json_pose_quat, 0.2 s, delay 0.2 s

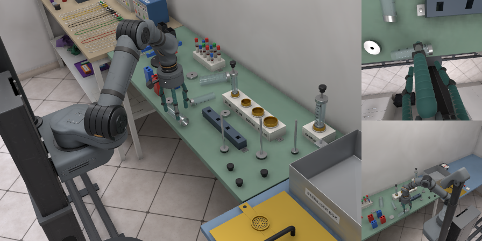R 481 129 66, 0 0 -100, 62 -79 0, 80. Base. Camera -49 -1159 1069, 31 73 -60, 87 -47 -13
{"arm": {"position": [0.481, 0.129, 0.066], "rotation": [0.001, 0.946, 0.325, -0.002], "gripper": 0.080}, "base": [0.000, 0.000, 0.000]}

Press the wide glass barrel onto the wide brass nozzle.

{"arm": {"position": [0.480, 0.131, 0.030], "rotation": [0.001, 0.947, 0.321, -0.003]}}
